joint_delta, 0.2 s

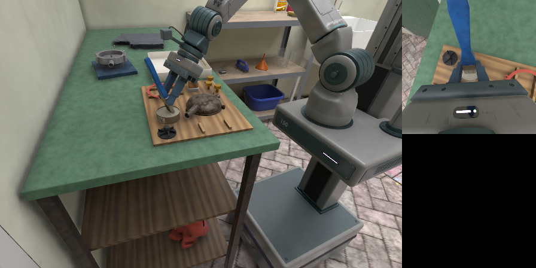R joints -99 -47 -102 118 -66 28 20, 578 -145 898, 57 13 -81, 22 -98 0, 32. Torso joints 413. Base. Camera 729 404 1195, -34 -72 -60, -91 41 3

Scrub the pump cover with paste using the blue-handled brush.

R504501509498507507495469
